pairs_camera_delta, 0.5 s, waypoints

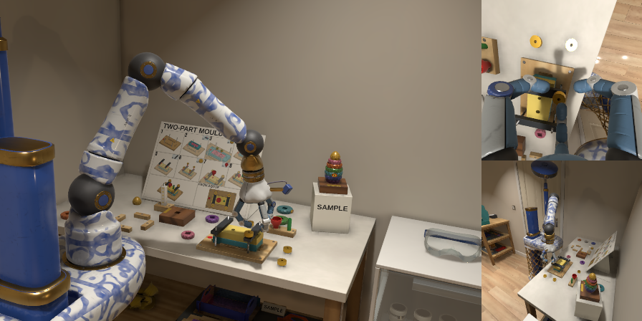R 53 189 1472, 11 94 33, -65 32 -68, 41, tips 0 -29 132, 25 14 133, -24 14 132. Base. Camera 708, 4 -96 -29

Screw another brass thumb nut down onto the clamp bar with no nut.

position x=+53 y=+49 z=-10 rotation rx=-5.0 ry=-49.1 rz=-12.1 thumb thumb_x=+0 thumb_y=+1 thumb_z=-1 index index_x=+0 index_y=+0 index_z=+0 middle middle_x=+0 middle_y=+0 middle_z=+0 | base forward=+0 left=+0 turn_left=+0.0
